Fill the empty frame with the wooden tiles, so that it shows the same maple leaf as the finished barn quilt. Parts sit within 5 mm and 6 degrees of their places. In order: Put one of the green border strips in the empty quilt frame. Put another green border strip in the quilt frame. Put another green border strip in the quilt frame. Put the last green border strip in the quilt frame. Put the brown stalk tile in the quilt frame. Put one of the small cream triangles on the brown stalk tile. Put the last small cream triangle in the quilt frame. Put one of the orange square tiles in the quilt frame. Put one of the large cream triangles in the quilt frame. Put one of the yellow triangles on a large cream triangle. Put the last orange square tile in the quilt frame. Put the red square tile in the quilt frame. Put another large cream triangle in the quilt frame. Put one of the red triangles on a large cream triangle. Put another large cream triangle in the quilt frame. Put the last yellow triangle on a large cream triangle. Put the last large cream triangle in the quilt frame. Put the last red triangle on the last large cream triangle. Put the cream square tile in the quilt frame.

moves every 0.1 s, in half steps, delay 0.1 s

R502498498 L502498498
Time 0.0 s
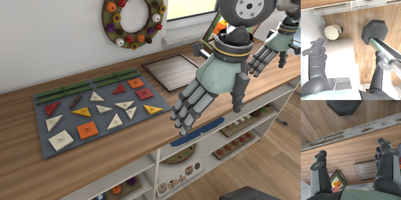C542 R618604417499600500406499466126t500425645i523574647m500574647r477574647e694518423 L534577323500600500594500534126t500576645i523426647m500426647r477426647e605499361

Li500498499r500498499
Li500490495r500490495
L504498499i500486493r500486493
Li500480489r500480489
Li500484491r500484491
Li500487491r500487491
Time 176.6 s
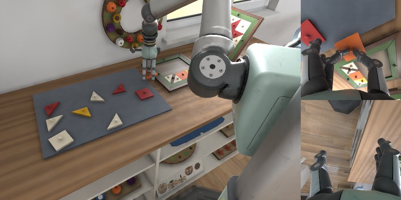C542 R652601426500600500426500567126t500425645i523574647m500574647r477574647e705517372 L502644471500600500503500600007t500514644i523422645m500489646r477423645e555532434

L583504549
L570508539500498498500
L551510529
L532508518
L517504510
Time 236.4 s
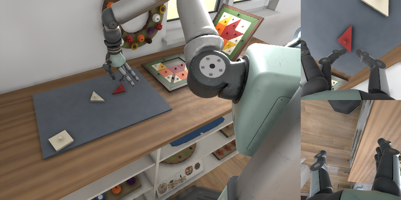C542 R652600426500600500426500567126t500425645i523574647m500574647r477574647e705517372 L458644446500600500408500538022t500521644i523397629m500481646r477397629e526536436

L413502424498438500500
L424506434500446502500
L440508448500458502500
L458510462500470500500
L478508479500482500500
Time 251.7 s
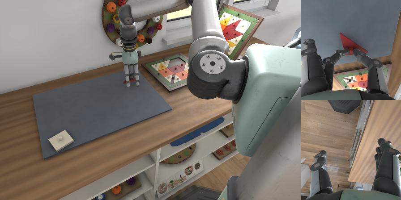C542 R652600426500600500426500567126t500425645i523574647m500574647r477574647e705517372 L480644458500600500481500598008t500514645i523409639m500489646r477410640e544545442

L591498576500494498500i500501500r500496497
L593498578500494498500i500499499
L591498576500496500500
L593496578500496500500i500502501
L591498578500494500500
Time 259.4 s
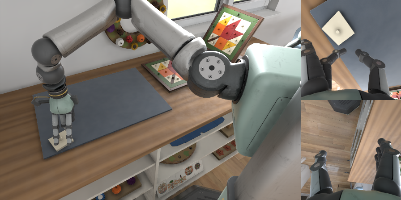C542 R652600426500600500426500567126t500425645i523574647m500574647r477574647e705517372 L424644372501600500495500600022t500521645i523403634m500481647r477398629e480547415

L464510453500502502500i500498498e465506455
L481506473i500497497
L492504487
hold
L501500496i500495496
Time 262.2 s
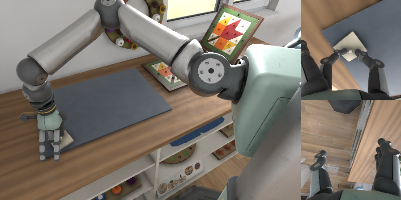C542 R652600426500600500426500567126t500425645i523574647m500574647r477574647e705517372 L417653363500600500496500600016t500518645i523398629m500484647r477398629e470551404

Lt500495500m500505500
Lm500501500
Lt500499500m500503499
Lt500497499i500502502m500508497r500501501
Lt500494497i500506505m500513495r500504503
Lt500492497m500515494r500508506
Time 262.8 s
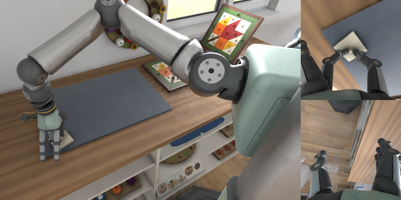C542 R652601426500600500426500567126t500425645i523574647m500574647r477574647e705517372 L417653363500600500496500600008t500514645i523398630m500488647r477398630e470551404

Li500506505m500513494
Li500506505m500514494r500506505
Lt500492496i500507505r500507504
L501488496i500507505r500507504
L502476498i500507504r500507504
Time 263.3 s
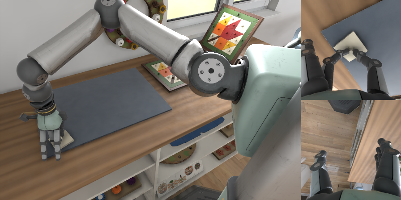C542 R652600426500600500426500567126t500425645i523574647m500574647r477574647e705517372 L417653364500600500496500600007t500514645i523408637m500489646r477409638e470551404

L507464505t500492497i500507504r500507504
L518460516i500507504r500506504
L537464541500502500500i500507504r500507504
L558476566500504500500i500506503m500513495r500507503
L576486584500504500500
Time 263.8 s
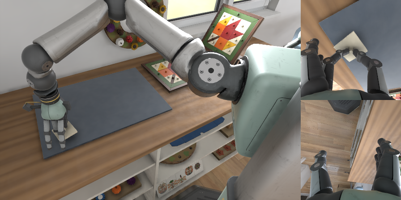C542 R652600425500600500426500567126t500425645i523574647m500574647r477574647e705517372 L422645370500600501497499600007t500514644i523417643m500489646r477418643e475546409

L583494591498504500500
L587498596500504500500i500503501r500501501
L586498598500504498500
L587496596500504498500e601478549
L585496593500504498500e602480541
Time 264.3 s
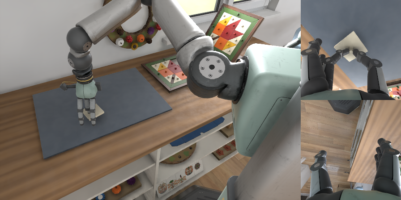C542 R652601426500600500426500567126t500425645i523574647m500574647r477574647e705517372 L444644396500600500501500600007t500514645i523422645m500489647r477422645e499540428

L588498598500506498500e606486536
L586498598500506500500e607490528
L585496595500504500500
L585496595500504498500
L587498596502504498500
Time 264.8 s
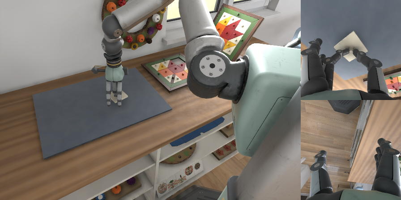C542 R652601426500600500426500567126t500425645i523574647m500574647r477574647e705517372 L467644424500600499506501600007t500514645i523423645m500489647r477422645e528536437

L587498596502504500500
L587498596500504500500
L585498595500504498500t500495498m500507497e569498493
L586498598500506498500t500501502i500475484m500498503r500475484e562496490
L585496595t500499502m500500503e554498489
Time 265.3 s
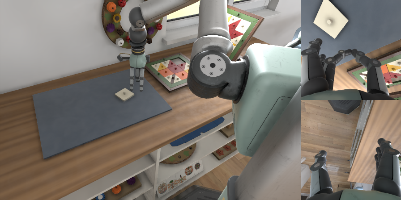C542 R652601426500600500426500567126t500425645i523574647m500574647r477574647e705517372 L489644451500600500509501600000t500510643i523422645m500496644r477422645e551536437

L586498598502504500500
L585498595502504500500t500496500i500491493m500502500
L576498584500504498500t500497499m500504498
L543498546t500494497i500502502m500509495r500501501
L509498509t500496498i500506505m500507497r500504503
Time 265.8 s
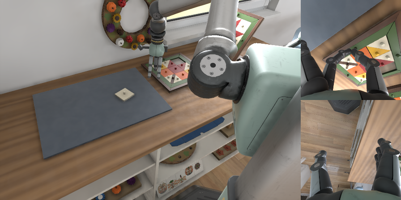C542 R653601426500600500426500567126t500425645i523574647m500574647r477574647e705517372 L511644476500600499513501599000t500509645i523397629m500495647r477398630e563537435

Li500506505r500505504
L499498496500500500500m500505498
L495500491t500500499i500501500m500501498r500500501
L486500484500498500500t500508500i500497497m500491500r500497497
L461498461500496500500t500512500i500494495m500486500r500495496
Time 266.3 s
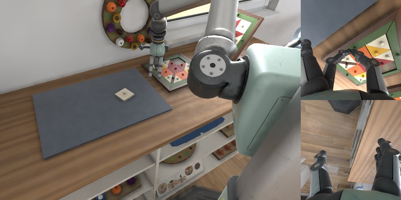C542 R652600426500600500426500567126t500425645i523574647m500574647r477574647e705517372 L510644475500600499513501599000t500510645i523404634m500495646r477402633e563538435

L438498436500494500500m500486500
L421500420502492500500t500507500m500491500
L414502413502490500500
L409502408500490500500e438496510
L411502410500490500500e430498509
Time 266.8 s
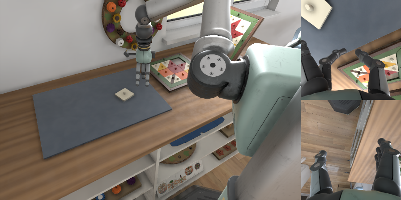C542 R652600426500600500426500567126t500425645i523574647m500574647r477574647e705517372 L491644456500600500506500600022t500520645i523397629m500481646r477398629e556537437

L416504417500490500500e431502507
L427506424500492502500e435506506
L443508438500494502500e447508505
L459508457500496502500
L477506475
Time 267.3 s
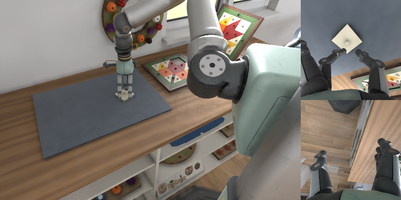C542 R652600426500600500426500567126t500425645i523574647m500574647r477574647e705517372 L472646436500600500499500600022t500521645i523397629m500481646r477397629e538537438

L490504487500498500500
hold
hold
hold
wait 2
L502506498
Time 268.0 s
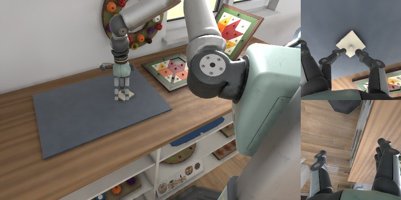C542 R652600426500600500426500567126t500425645i523574647m500574647r477574647e705517372 L470648434500600500497500600022t500521645i523397629m500481646r477397629e534538439

L502514498
L502520498
L502520498
L502516500
L500510498t500499500m500501500
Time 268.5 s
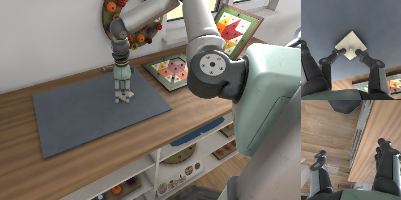C542 R652600426500600500426500567126t500425645i523574647m500574647r477574647e705517372 L470652434500600500498500600022t500521645i523397629m500481646r477397629e533541440

L500504498t500495500m500504500
L500502498
Lt500495500m500504500
Lt500495500m500504500
Lt500495500m500504500
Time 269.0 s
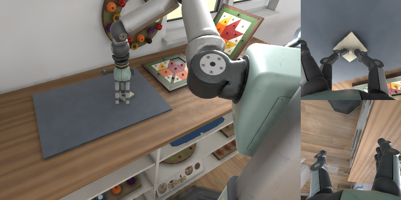C542 R652600426500600500426500567126t500425645i523574647m500574647r477574647e705517372 L470653435500600500498500600016t500517645i523397629m500484646r477397629e532542440

Lt500495500m500504500
Lt500495500m500502500
Lt500499499m500502499
Lt500496498i500503502m500507497r500501501
Lt500493497i500506505m500512495r500505504
L502500496t500492497i500506505m500513495r500508507
Lt500492497i500506505
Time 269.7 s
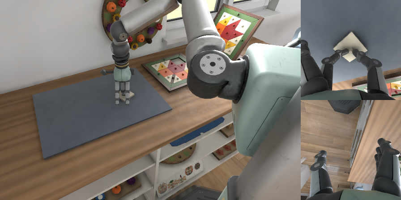C542 R652601426500600500426500567126t500425645i523574647m500574647r477574647e705517372 L470653435500600500498500600008t500513645i523400631m500487646r477399630e532542440

L502498498i500506505r500506505
L500490498i500507505r500507505
L502478498i500507504
L507464505i500507504r500504503
L516456514500502500500i500507504r500504502
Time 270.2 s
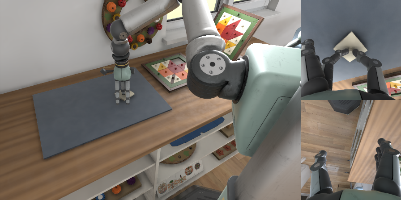C542 R652601426500600500426500567126t500425645i523574647m500574647r477574647e705517372 L470652434500600500497500600007t500513645i523409638m500488646r477409639e533541440

L538464537500504500500i500507504
L561476562500506500500i500507504r500502501
L577488580500508500500i500507503r500504502
L584494587500510500500r500505503e566496492
L584498587500508500500e558498491
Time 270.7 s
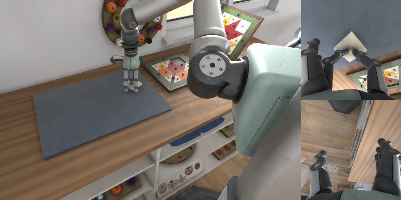C542 R652600426500600500426500567126t500425645i523574647m500574647r477574647e705517372 L482644448500600500502500600007t500513645i523419644m500488646r477413641e547537438

L585498589500508500500e551502492
L587498590500510498500
L585498589502510498500
L585498591502510500500
L585496591502508500500
